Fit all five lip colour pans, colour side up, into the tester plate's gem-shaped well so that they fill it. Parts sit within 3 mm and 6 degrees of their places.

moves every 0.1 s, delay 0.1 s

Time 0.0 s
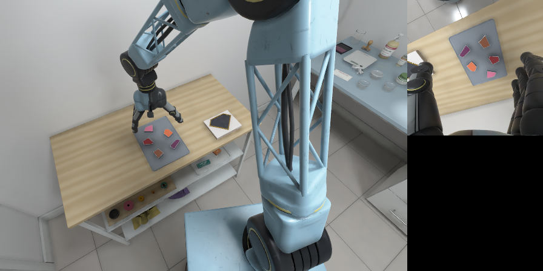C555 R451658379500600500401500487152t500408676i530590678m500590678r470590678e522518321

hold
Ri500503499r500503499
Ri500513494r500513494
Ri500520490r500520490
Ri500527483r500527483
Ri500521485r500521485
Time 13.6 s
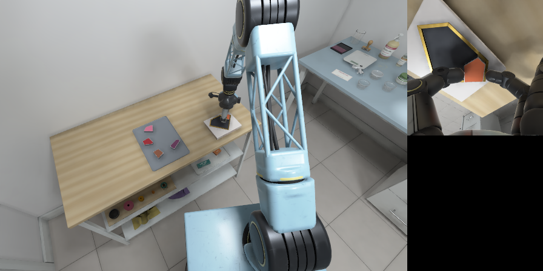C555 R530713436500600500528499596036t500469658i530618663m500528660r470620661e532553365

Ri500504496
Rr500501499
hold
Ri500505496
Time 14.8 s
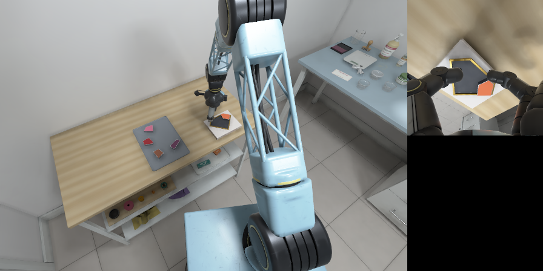C555 R509707432500600501525499597041t500467658i530625657m500531660r470625657e523548360

R445501490499494500500
R445501491500494500500
R445500491500495500500
R445500490500495500500
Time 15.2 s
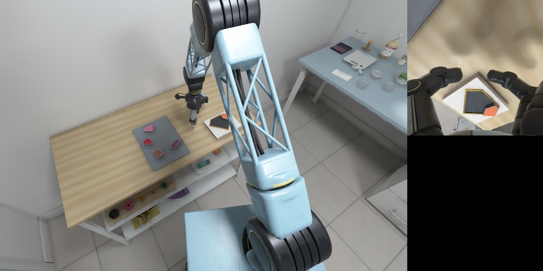C555 R485707428500600500517500599042t500466658i530625657m500531660r470625657e510550357

R445500490500495501500
R445501490500495501500
R445501491500495500500
R445501490500494500500
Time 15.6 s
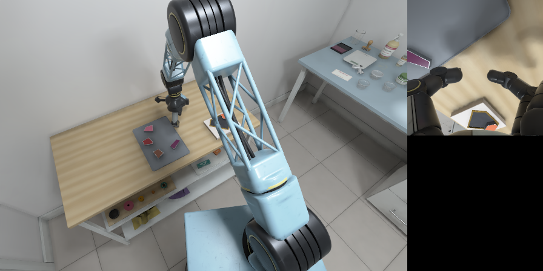C555 R461707424500600500509500600042t500466658i530625657m500531660r470625657e497553354

R445500490500495500500
R446501490500495500500
R448502491
R454503492501498501500
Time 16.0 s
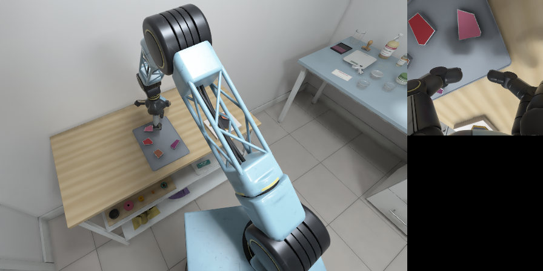C555 R440707420501600500503500600042t500466658i530625657m500531660r470625657e485558350

R466506495
R480509497500499501500
R492509498
R498504500
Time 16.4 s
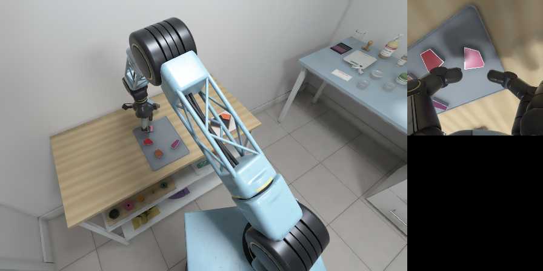C555 R424711417500600500500500600042t500466658i530625657m500531660r470625657e477564349

hold
hold
hold
R501504499
R500509499
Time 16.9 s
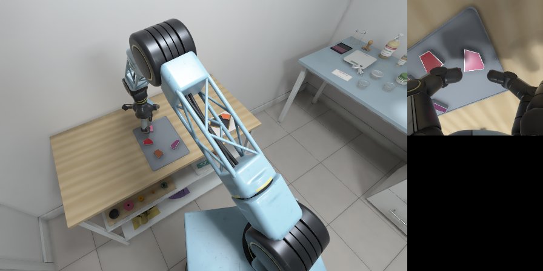C555 R424711417500600500500500600042t500466658i530625657m500531660r470625657e477565349

R500513500
R500514500
R500511500
R500507500
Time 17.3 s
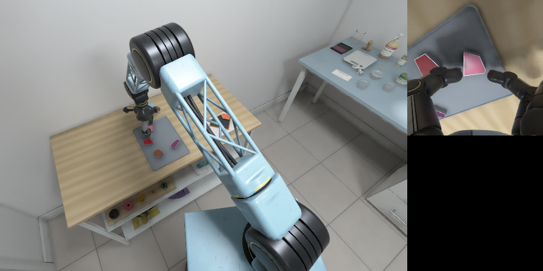C555 R424716417500600500500500600042t500466658i530625657m500531660r470625657e476568351

hold
R501501500
hold
hold
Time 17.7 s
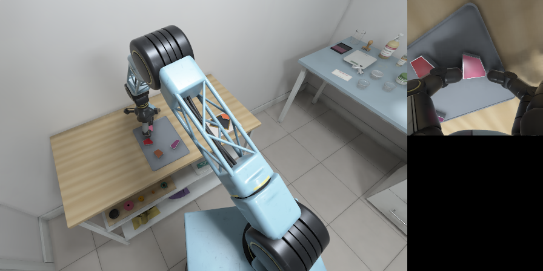C555 R424718417500600500500500600042t500466658i530625657m500531660r470625657e475569351

hold
Rt500506500m500496500
Rt500507500m500495500
Rm500495500
Rt500499500m500499500
Rt500500499i500497503m500496498r500497502
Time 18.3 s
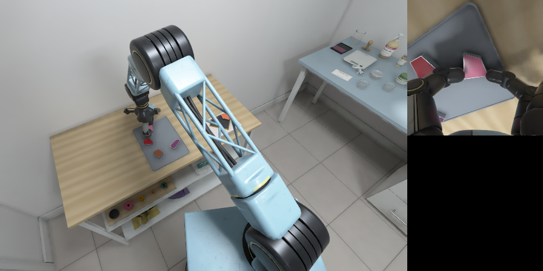C555 R424718417500600500500500600035t500470658i530625657m500529661r470625657e475569351

Ri500493506r500493506
R500495500t500502499i500493506r500493506
R500485500i500495504r500493505
R506476501500502500500i500495504r500493505
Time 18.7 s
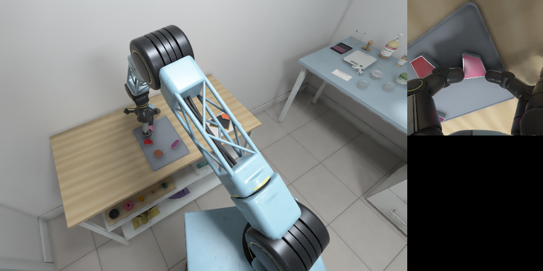C555 R424718417500600500500500600035t500469658i530619662m500527660r470619662e475568351

R516473502500505500500i500495503r500494504
R525477503500511500500
R532486504500517500500i500497502
R535495504500523500500i500497502
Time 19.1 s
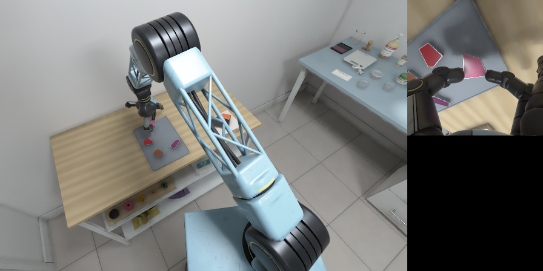C555 R430708418500600500509500600035t500470658i530613666m500527660r470612667e480560348

R537499505500528500500
R536500505500532500500
R537499505500534499500
R537500505499535499500
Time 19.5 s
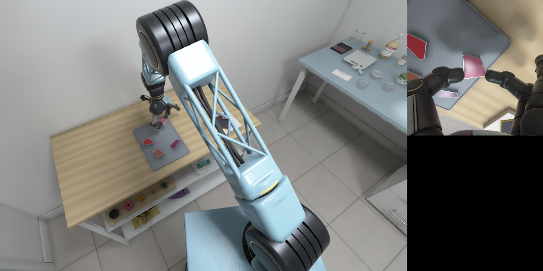C555 R446706420499600501548500588035t500470658i530611668m500527660r470611667e483555347

R537500505500535500500
R538500505500535500500
R537499504500535499500
R537499505500534499500
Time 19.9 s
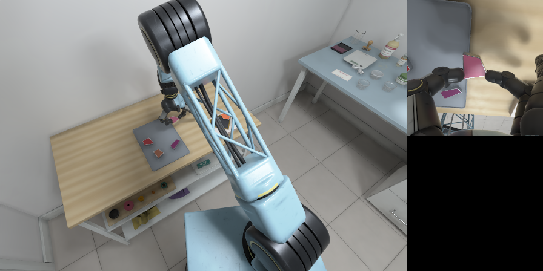C555 R462706422499600500586501551035t500470658i530610668m500527660r470611667e485553346

R537500505500534500500
R538500504500535500500
R537500505500534499500
R536500505500534499500
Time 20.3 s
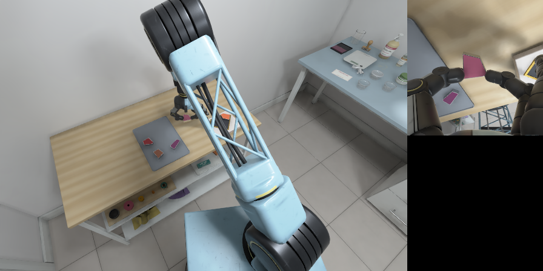C555 R478706424499600500600501501035t500470658i530610668m500527660r470611667e486552346

R537500505500535499500
R537499505500534500500
R536499504500533500500
R536500504500530499500
